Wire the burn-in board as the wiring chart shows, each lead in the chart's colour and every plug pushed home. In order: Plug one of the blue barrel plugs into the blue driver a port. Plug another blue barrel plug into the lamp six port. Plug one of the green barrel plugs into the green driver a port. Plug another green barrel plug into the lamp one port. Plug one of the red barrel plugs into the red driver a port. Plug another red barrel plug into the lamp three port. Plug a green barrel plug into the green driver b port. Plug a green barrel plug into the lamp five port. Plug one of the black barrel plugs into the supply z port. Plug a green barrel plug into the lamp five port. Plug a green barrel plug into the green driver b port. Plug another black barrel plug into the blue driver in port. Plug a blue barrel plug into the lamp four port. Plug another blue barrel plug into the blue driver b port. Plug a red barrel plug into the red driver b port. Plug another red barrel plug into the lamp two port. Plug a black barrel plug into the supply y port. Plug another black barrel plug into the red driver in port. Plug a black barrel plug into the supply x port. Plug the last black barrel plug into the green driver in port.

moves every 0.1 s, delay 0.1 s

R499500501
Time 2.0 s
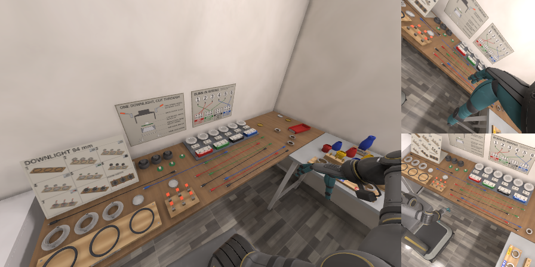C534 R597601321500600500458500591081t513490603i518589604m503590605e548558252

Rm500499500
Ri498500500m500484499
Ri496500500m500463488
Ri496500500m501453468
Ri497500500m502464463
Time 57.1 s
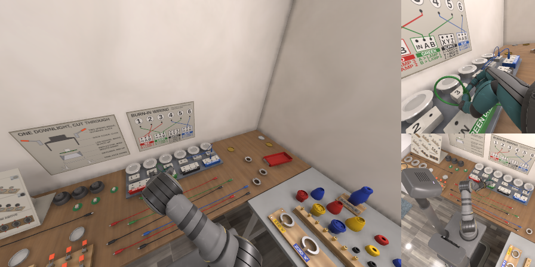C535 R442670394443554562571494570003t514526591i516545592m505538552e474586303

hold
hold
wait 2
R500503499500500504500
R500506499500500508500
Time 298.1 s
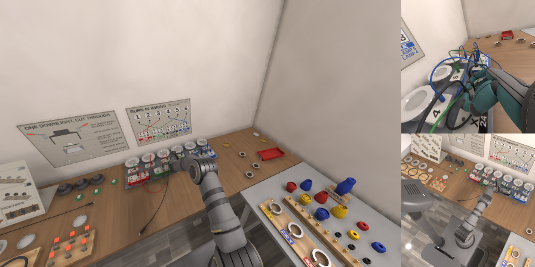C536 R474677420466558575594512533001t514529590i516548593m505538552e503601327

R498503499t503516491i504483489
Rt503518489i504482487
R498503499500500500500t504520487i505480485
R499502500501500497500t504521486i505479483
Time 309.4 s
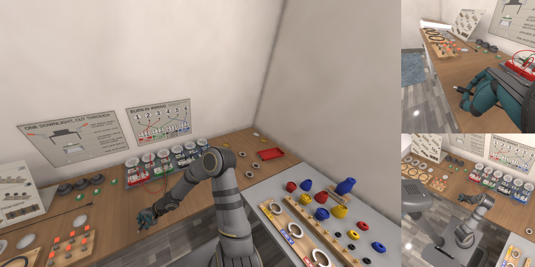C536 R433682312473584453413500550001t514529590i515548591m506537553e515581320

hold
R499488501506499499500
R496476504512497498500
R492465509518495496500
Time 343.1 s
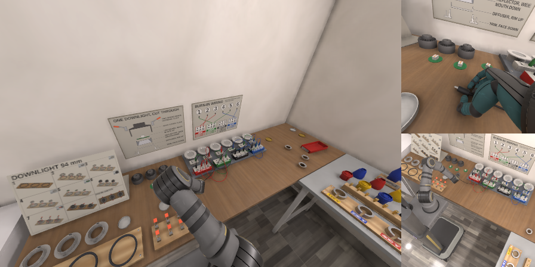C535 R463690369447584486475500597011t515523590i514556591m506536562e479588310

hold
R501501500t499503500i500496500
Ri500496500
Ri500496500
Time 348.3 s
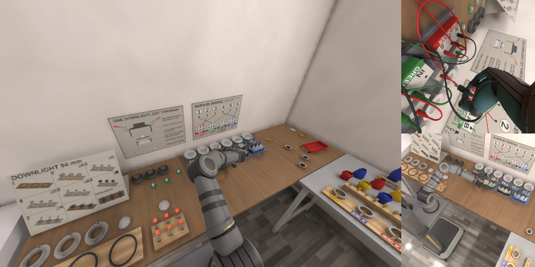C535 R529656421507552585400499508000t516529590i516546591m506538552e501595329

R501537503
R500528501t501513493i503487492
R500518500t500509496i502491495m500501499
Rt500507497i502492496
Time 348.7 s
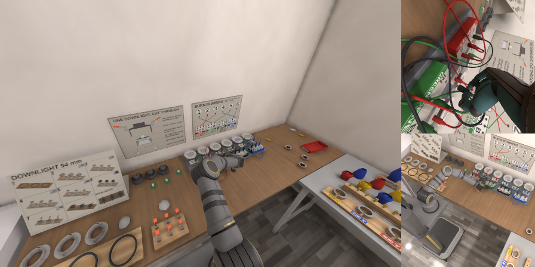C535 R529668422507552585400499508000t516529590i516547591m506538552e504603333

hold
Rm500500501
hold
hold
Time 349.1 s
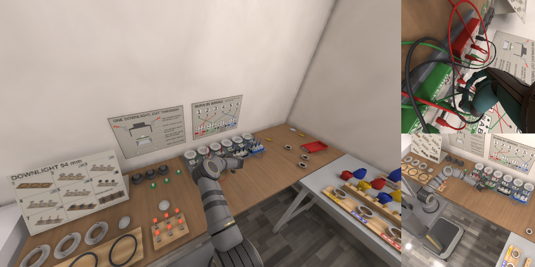C535 R529669422507552585400499509002t515528590i519547591m506538552e505605333

hold
hold
R499500500
Rt502509496
hold
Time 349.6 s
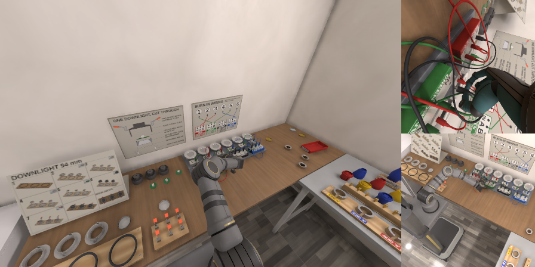C535 R529669422507552585400499509001t514528590i519546591m506538553e505605333

hold
hold
R500500500502500504500
R500502500504500507500
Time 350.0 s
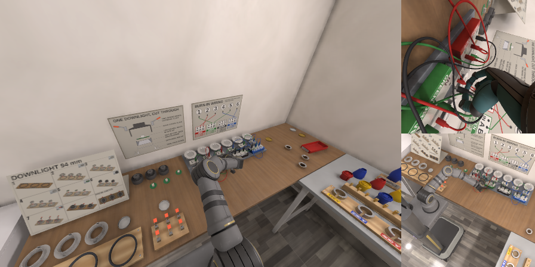C535 R529669422507552585400499509001t515528590i519546591m506538553e505605333

R500503500506500510500
R499504501507500511500t503509496
R499505501
R499505501504500505500
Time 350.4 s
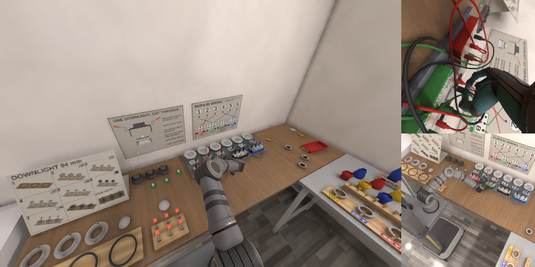C535 R529670422502547588401489508001t515528590i519546591m506538553e507606334

R500505500
R500505499
R500505499
R501505500
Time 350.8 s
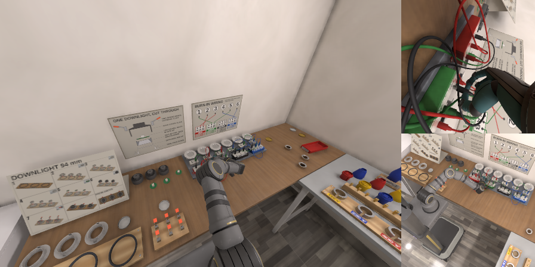C535 R529672423501545589401486508001t516528590i519546591m506538553e509608335

Rt503510495i499491494
Rt504511495i500489493
R501503500499500500500t501513494i500488493
R500503500t502515492i502487492
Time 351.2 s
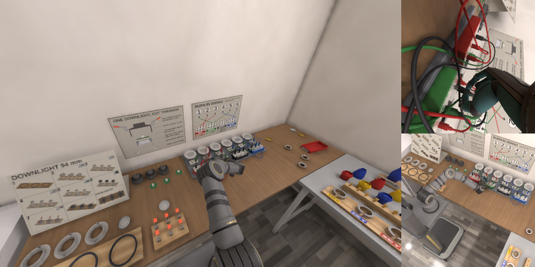C535 R529673423500545589401486508001t515528590i516546591m506538553e509609336

Rt502517491i503485491
Rt504518490i504484489
R500501500
R500498500
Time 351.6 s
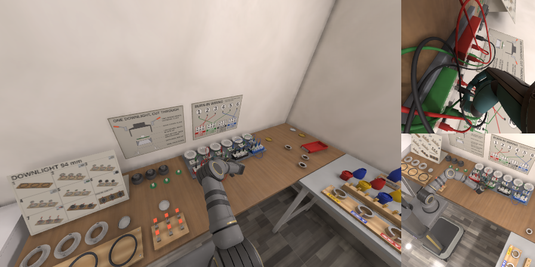C535 R529673423500545589401485508000t513529590i516546591m506538553e509609336

R500495500
R500492501
R500489501t503514493i503487493
R500491500t502510496i502491496m500500499
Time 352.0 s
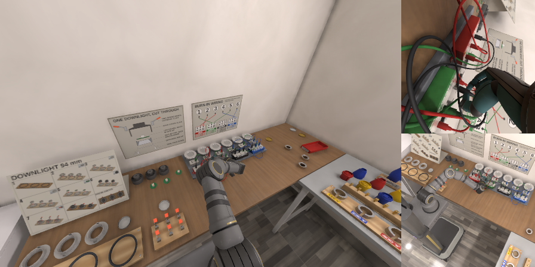C535 R529671422501545589401486508001t514529590i516546591m506538553e509608335

Rt502508496i502492496
hold
hold
hold
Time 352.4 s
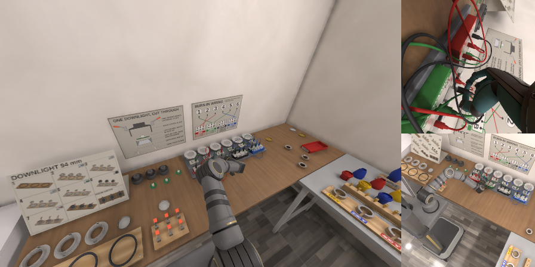C535 R529669422501545589401486508001t514529590i519546592m506538552e508606334

R498502501503500502500
R497504502505501504500
R498507502505501504500
R499507502
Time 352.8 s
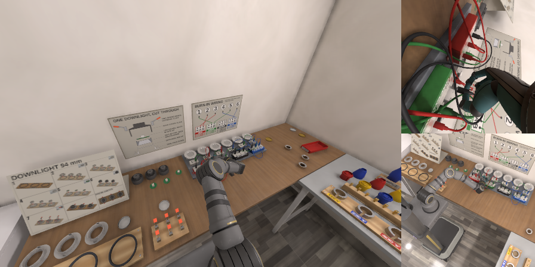C535 R528670423500543590402483508001t514529590i519546592m506538552e509607334

R500507500
R500506500501500501500
R500505500
R500504500
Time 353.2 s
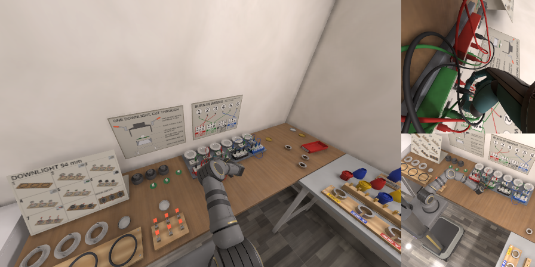C535 R528672423500541591402481508001t514529590i519546592m506538552e510609335

R501504500t502510496i498491495m500500501
Rt503512494i499489493
Rt503513493i499487492
Rt504515492i502486491
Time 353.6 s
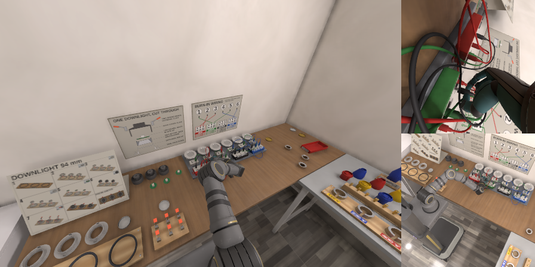C535 R528673424499540592402481508001t512529590i516546592m506538553e511610336

Rt504517491i503484490
Rt505518489i503483488
Rt505520488i504482487
R500501499497500498500t506521487i504481486
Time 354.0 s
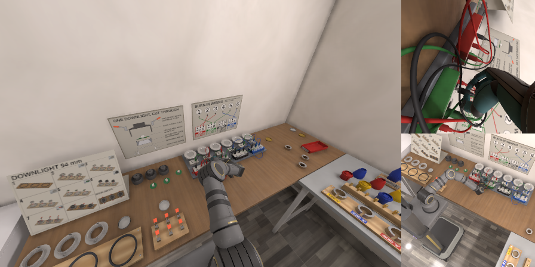C535 R528673424499540592402481508000t512529590i516546591m506538553e511610336

R501501499494499497500
R502501499492499496500i505481485
R502502499491499495500
R503502498490499495500
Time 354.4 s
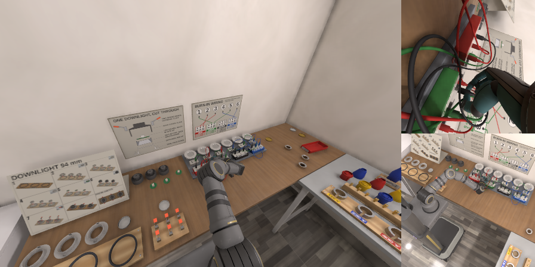C535 R528673424500545589402484508000t512529590i516546591m506538553e510609336

R503502498490499495500
R504504498493499496500
R504506499
R504507499
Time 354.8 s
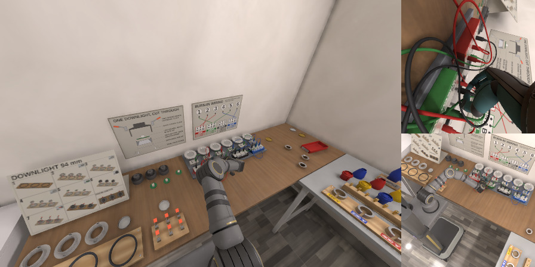C535 R529673423501553585401489508000t512530590i516546591m506538553e509608335

R504509499
R503510499
R503511498
R503512498
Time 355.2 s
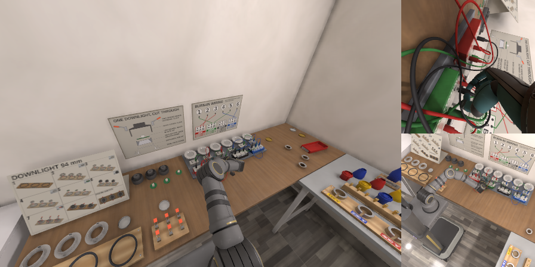C535 R529675424501553585401489507000t512530590i516547592m506538553e510609336

R504512499
hold
hold
R503506499
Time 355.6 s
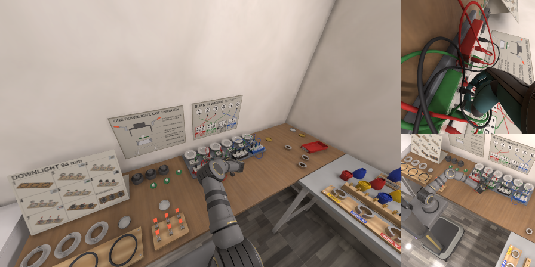C535 R529676424501553585401489507000t511530590i515547592m506538553e510609336

R502504499
R502503499
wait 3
R502502499t506519489i504482487m500499501
R501501500t504509495i502492494m500499504
R500500500t503497501i499504499m500499507
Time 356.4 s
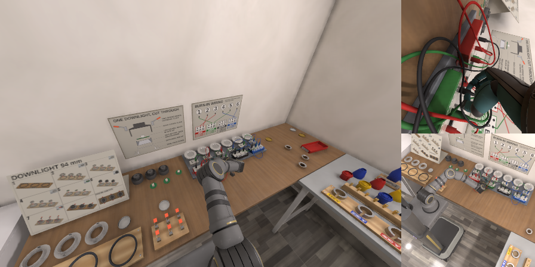C535 R529676423501553585401490507000t511530590i515547592m506538553e510609336

R500499499t503493501i499509500m499501506
R499494492t502492501i498509500m499500505
R499487482t502493500m500500502e486486494
R500478469t501498500i500502500m500500501e481476490
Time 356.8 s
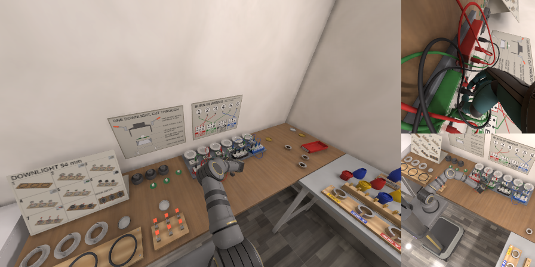C535 R529675422501554584401490508009t514525591i515554591m505538560e509608335

R500472460m500500501e478469486
R503464454t499501500i500499500m500499502e480463483
R506459452499500500500e483461481
R512453454e488461480
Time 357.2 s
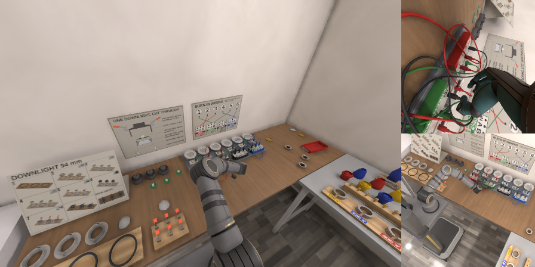C535 R529668411502554584401490508012t515522591i515556591m505537562e503600331

R517449460e494463481
R522447468e501467483
R525448476e506471486
R525454483e509477490
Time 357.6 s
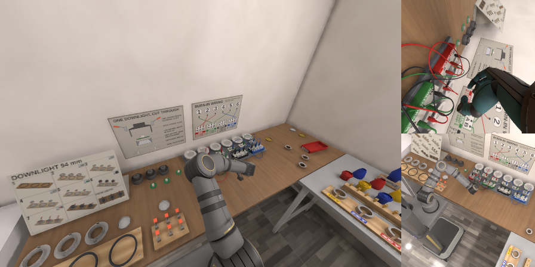C535 R533653399502554584401491508011t514523591i514556591m505536563e500588326

R523461489e509483493
R518470494
R514477497
R509486498
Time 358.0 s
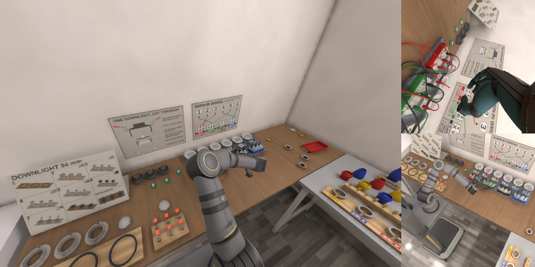C535 R540640394502554584401491508011t514523591i514556591m505536563e502582323

hold
hold
hold
hold
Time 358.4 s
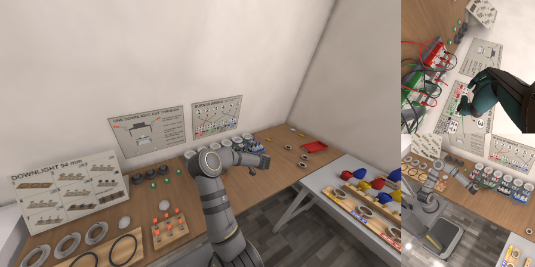C535 R542636394502554584401490508011t514523591i514556591m505536563e504581322

hold
hold
hold
hold
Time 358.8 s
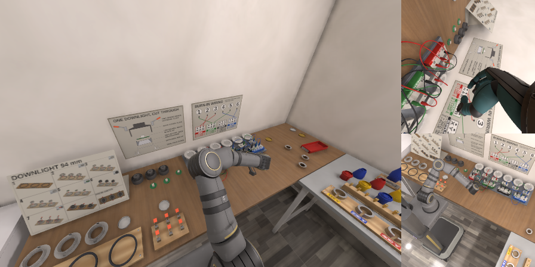C535 R543636394502554584401490508011t514523591i514556591m505536563e504581322

hold
hold
hold
hold
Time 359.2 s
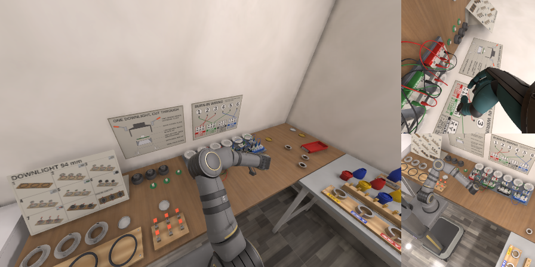C535 R543636394502554584401490508011t514523591i514556591m505536563e504581322

done
